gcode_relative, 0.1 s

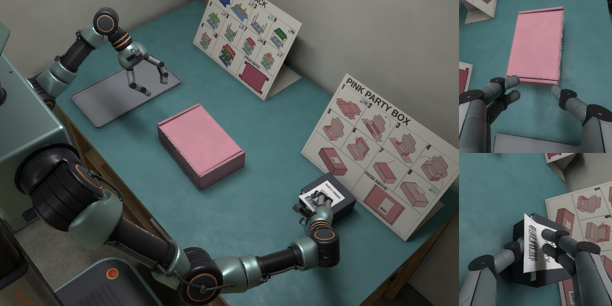R 635 -386 91, 58 62 -53, 71 -6 71, 16, tips 0 -17 145, 12 16 147, -12 16 147. L 506 186 204, 22 -56 -80, -97 0 -26, 43, tips 0 31 145, 12 -30 147, -12 -29 147. Base. Camera -4 -785 1231, 40 47 -79, 77 -64 0

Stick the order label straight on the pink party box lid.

T1 G91 G1 X-1.0 Y0.2 Z-0.8 A0.0 B0.0 C0.0 S8.1
T1 M100 (thumb) 0.0 2.7 0.0
T1 M100 (index) 0.0 -1.5 0.1
T1 M100 (middle) 0.0 -1.5 0.1
T2 G91 G1 X0.0 Y0.0 Z0.0 A0.0 B0.0 C0.0 S43.4
